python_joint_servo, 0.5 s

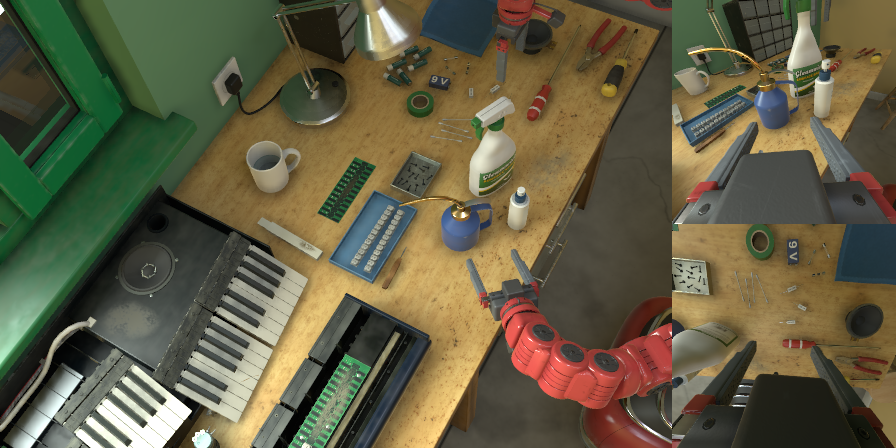R joints 44 33 -29 1 9 -34 14, 679 -180 181, 0 0 -100, 0 -100 0, 80. L joints 52 1 0 29 74 -35 -71, 524 211 91, 65 -67 -36, -73 -68 -6, 77. Torso joints 650. Camera 269 875 1527, 34 -36 -87, -85 -52 -12
right.servo_j([0.775, 0.584, -0.502, 0.024, 0.154, -0.587, 0.252])
right.gripper.move(0.080)
left.servo_j([0.909, 0.012, 0.002, 0.500, 1.297, -0.616, -1.234])
left.gripper.move(0.077)
torso.move(0.650)

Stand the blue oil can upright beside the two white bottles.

left.servo_j([0.922, 0.049, 0.090, 0.484, 1.465, -0.619, -1.135])
left.gripper.move(0.080)
